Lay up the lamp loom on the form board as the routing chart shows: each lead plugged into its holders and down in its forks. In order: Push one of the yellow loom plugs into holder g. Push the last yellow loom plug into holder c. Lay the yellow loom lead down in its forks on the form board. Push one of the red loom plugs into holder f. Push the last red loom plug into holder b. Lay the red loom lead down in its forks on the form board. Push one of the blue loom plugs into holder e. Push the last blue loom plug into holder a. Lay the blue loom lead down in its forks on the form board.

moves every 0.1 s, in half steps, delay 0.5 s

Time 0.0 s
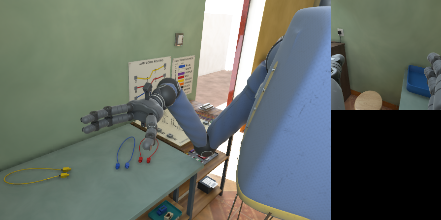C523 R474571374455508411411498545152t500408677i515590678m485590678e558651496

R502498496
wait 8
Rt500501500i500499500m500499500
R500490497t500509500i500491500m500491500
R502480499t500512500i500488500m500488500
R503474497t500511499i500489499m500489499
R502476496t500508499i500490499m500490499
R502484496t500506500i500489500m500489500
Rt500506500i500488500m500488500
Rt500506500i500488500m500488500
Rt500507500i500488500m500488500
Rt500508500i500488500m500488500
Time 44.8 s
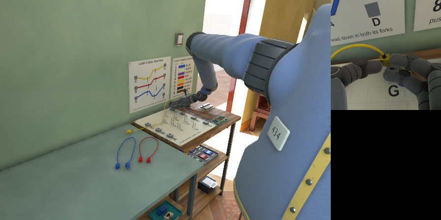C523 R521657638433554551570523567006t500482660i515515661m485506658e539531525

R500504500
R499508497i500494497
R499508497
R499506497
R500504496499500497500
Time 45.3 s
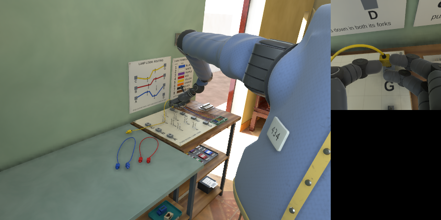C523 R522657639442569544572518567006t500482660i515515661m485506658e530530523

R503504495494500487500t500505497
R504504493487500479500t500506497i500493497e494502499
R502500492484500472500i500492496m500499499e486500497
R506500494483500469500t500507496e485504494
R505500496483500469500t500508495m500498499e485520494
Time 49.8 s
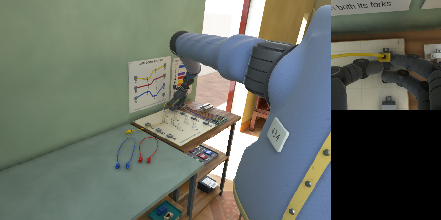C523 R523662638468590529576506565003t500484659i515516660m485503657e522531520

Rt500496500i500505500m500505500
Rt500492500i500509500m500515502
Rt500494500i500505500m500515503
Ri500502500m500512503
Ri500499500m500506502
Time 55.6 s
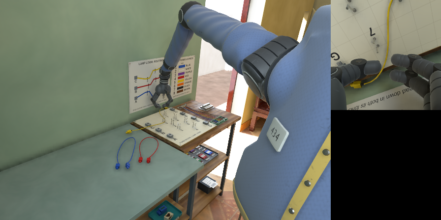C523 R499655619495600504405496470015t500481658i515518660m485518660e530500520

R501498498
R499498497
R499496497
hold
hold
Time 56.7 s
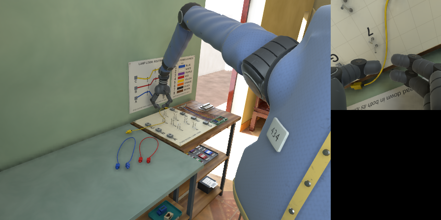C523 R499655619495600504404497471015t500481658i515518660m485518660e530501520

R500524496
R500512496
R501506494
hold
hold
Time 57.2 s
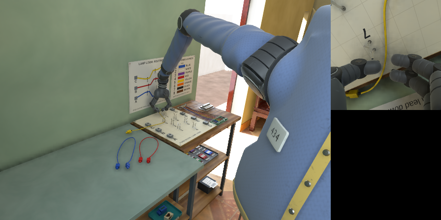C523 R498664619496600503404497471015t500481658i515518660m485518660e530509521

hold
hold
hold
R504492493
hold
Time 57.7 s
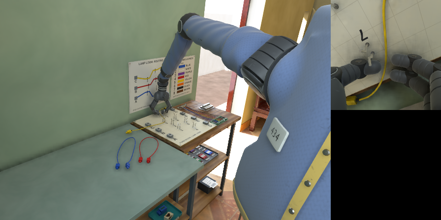C523 R498666619496600504404497472015t500481658i515518660m485518660e530512522

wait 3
R500496496
R500498496
R503500495
R503500495
hold
hold
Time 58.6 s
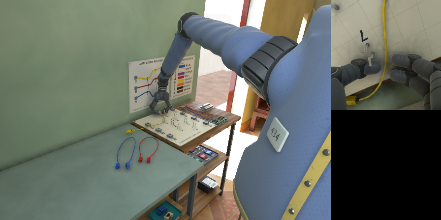C523 R498666619496600504404497472015t500481658i515518660m485518660e530511522

hold
R501496494
R503500495
R502500497
R502500497
R503502495
R503502495
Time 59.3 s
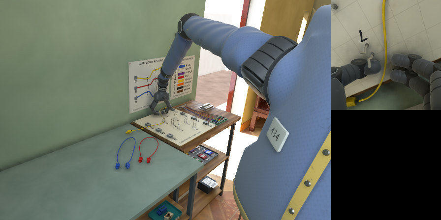C523 R498667619496600504404497472015t500481658i515518660m485518660e530512522

hold
hold
Rt500505501i500496501m500495500
hold
Ri500496501m500495500
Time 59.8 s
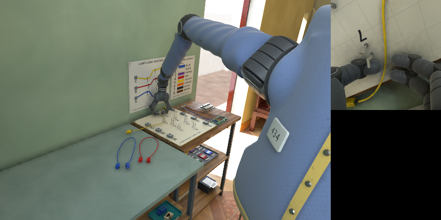C523 R498668619496600504404497472014t500481658i515518660m485518660e530513522

R504500493t500503500i500496500m500495500
Rt500503501i500496501m500495501
Ri500496501m500495500
Rt500503501i500496501m500496500
Rt500503501i500496501m500495500
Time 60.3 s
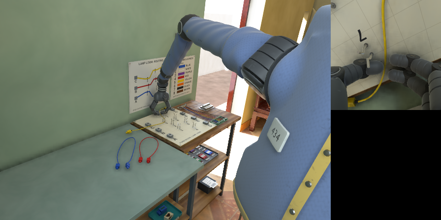C523 R498668619496600504404497472005t500486658i515514660m485513660e530513522

Rt500504501i500496501m500495500
R503500495t500504500i500495500
Rt500502500i500495500
Rt500502498i500498499m500497498
R503500495t500504497i500497498m500495497
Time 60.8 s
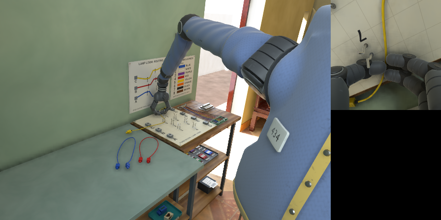C523 R498668619496600504404497472000t500490658i515508660m485507661e530513522

Rt500505497i500497498
Rm500495497
hold
hold
hold
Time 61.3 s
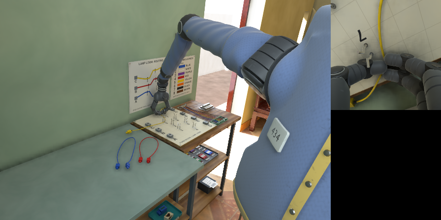C523 R498667619496600504404497472000t500491659i515506660m485505661e530513522

hold
R505494496
R505492496
R503486495
R501480494
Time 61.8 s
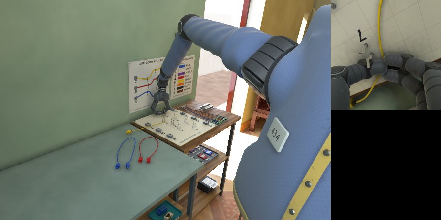C523 R498667619496600504404497472000t500491659i515506660m485505661e530513522

R501474494
R503470495
R504464493
R504458493
R504452493
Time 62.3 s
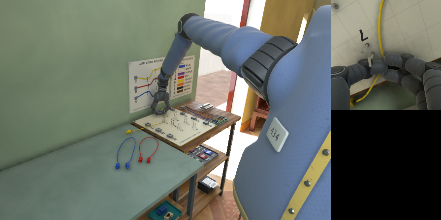C523 R498666619496600504404497472000t500491659i515506660m485505661e530512522

R506450494
R506460494
R504470498
hold
R502494497
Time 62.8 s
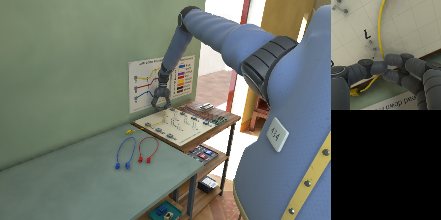C523 R499657618496600504404497472000t500491659i515506660m485505661e530502520

hold
hold
R503486495500502500500
R504476493501504503500
R505462491501508503500
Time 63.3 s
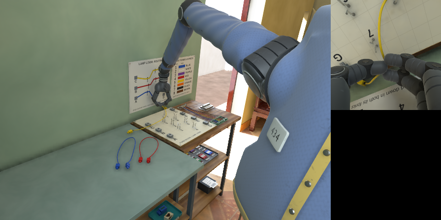C523 R499651618496600504404497472000t500491659i515506660m485505661e530498519

R506452490502510504500
R507448488502512504500
R511452485502514504500
R514458483502516504500e506476494
R517466478501516505500e498480492
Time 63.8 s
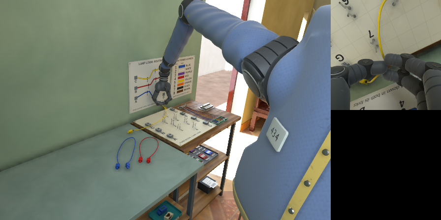C523 R500647617495600504403496475000t500491659i515506660m485505661e531493518

R521474471501518505500e492482491
R526480467501520505500e492482491
R527484465500520507500e492484491
R527486465500520507500e491488492
R523490472500516504500e491496495
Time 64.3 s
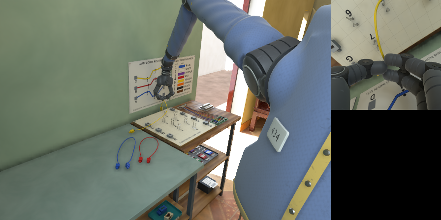C523 R502636614491599508401492488000t500491659i515506660m485505661e532480514

R515490481501510503500e496504500
R510494490499506502500e499514506
Re501518510
hold
hold
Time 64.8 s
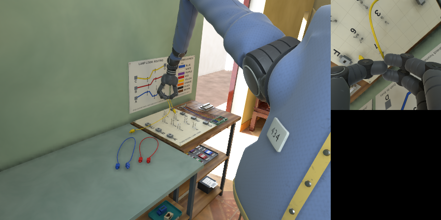C523 R508632606488599511401487504000t500491659i515506660m485505661e529472509

hold
hold
R501496498
hold
hold
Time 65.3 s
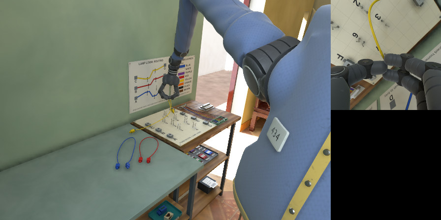C523 R509632604487599511401486508000t500491659i515506660m485505661e528470508

hold
hold
hold
hold
R502504497
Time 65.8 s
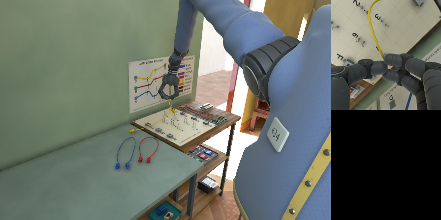C523 R509632604487599511401486508000t500491659i515506660m485505661e528470508

R501516494
R499526490500498500500
R496532486501498498500
R495534481501496498500
R491534476499494497500
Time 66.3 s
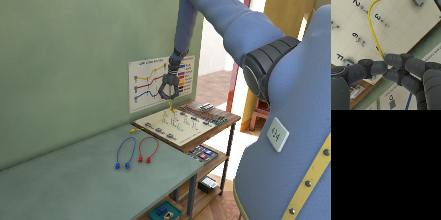C523 R509633604487599511401486508000t500491659i515506660m485505661e528470508

R489532475499494497500
R487528474499494497500
R491522479499494497500
R493514484
hold
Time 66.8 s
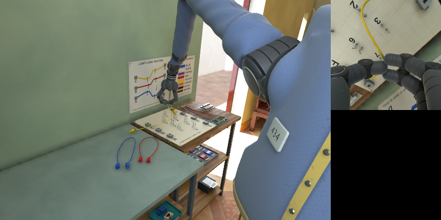C523 R507642601489599511401488505000t500491659i515506660m485505661e525475510

R500498496
hold
hold
hold
R506500494500498500500
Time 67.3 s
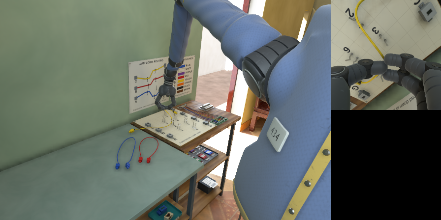C523 R505648596490599510401490502000t500491659i515506660m485505661e522478510

R511502488
R520506481500498500500
R523508476500496500500
R526510475
R525508477500498500500
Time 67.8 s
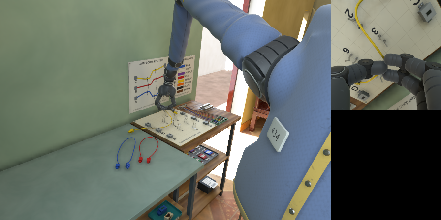C523 R505648596490599510401490501000t500491659i515506660m485505661e522478510

R520506481500498500500
R515504486500498500500
hold
hold
hold
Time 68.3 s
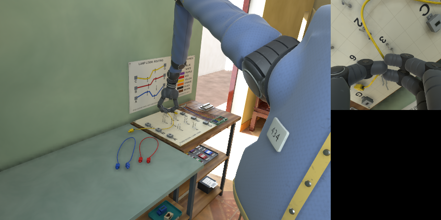C523 R511651591490599510401490499000t500491659i515506660m485505661e522477509

hold
Rt500502498i500499499m500497498
Rt500495499i500506500m500506499
Rt500487500i500515500m500515499
Rt500484502i500517501m500517500
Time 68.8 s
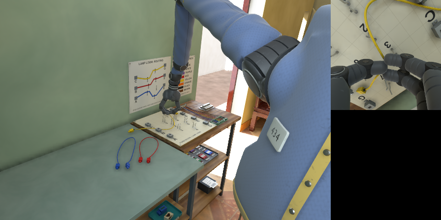C523 R512652589490599509401490498000t500491659i515506660m485505661e522477509

Rt500489501m500513500
Rt500495500
Ri500502500m500503500
hold
hold
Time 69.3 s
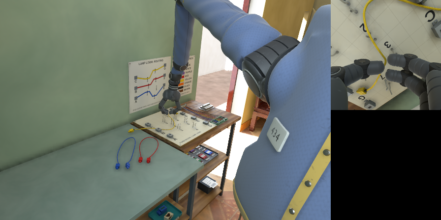C523 R512652589490599509401490498015t500480659i515518660m485517660e522477509

hold
R500496500
R495496504
R495490504
R497476501500498500500
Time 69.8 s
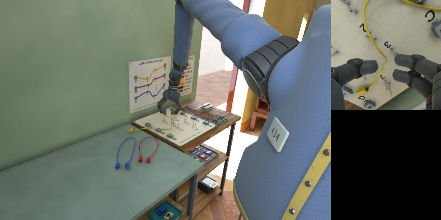C523 R512652589490599509401490498026t500475659i515523660m485523660e522477509

R501460498502488501500
R504450498503472502500
R508450498504452500500
R507456500507430500500
R509466501510418499500
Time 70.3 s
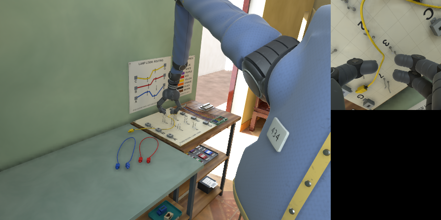C523 R511651590490599509401490498026t500475659i515523660m485523660e522478509

R508470502512414500500
R507474504513414498500
R509478505514416496500
R509480505516416496500e476532502
R509482505516414496500
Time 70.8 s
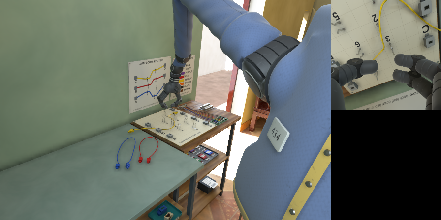C523 R512639590486599509415492449026t500475659i515523660m485523660e515472504

R507484504516414493500
R507486504516416493500
R507486504517416494500
R509486505517414494500
R508486507517414491500
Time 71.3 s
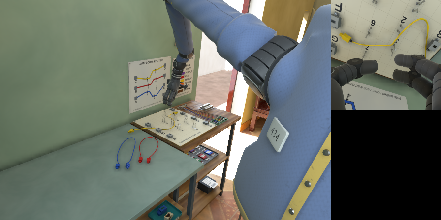C523 R513634592483598509478505403026t500475659i515523660m485523660e506476501

R508488507518416489500
R507492508517416487500
R507496508516418484500e473550498
R507500511515418481500
R506502513516418479500
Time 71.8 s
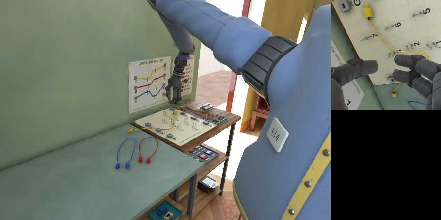C523 R515631594484598510555518419026t500475659i515523660m485523660e495485498

R506504513516418477500
R506506513513418473500
R506508513511418472500
R505506515510420471500
R507506516508420470500
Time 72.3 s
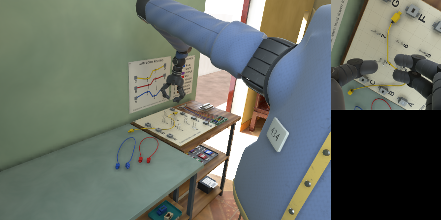C523 R516631597490598514596513477026t500475659i515523660m485523660e486495495

R505508515504420468500e475576483
R508512514502422464500
R508518518500422463500
R505524519500422461500
R509530521497424457500
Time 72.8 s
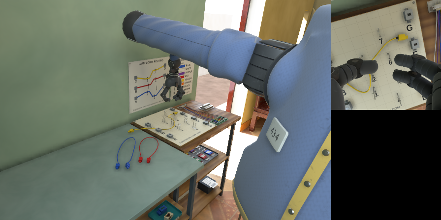C523 R518633603503598522580484558026t500475659i515523660m485523660e472517487

R507536525494428455500
R510542527490430453500
R509540524491438456500
R506530517492452466500e517578491
R504516509494470478500
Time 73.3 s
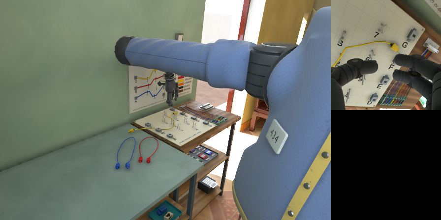C523 R519639608520593529512468594026t500475659i515523660m485523660e466542480

hold
R503498499501498498500
hold
hold
R504512505500496500500
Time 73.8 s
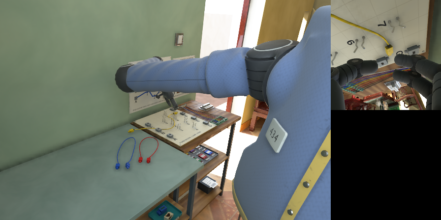C523 R521649615536586536455482588026t500475659i515523660m485523660e468564477

R508528514499492502500
R514544524499490502500
R516552528501488503500
R517548523501490503500
R518536517502492501500
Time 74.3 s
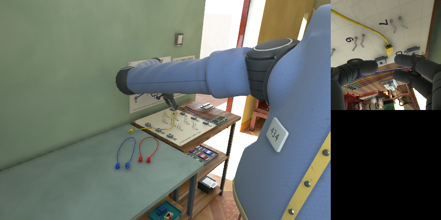C523 R521650615536586536453483587026t500475659i515523660m485523660e468566477

R515522511
R511512504
R506502501
hold
hold
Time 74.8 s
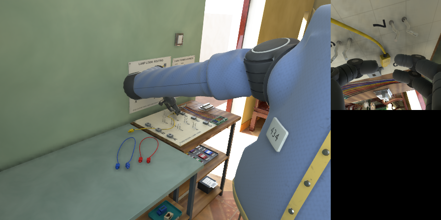C523 R525663622532586539446483582026t500475659i515523660m485523660e475573481

hold
hold
R501502498
R501504498
R502504497
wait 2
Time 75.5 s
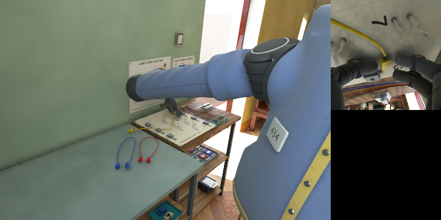C523 R526665623532586540446482582026t500475659i515523660m485523660e477574482

Rt500505500i500496500m500496500
Ri500495500m500495500
Rt500505500
R502502497498500499500t500503500m500495500
Ri500496500m500495500e511496513
Rt500502500i500496500m500495500
Rt500503500i500501501m500495500
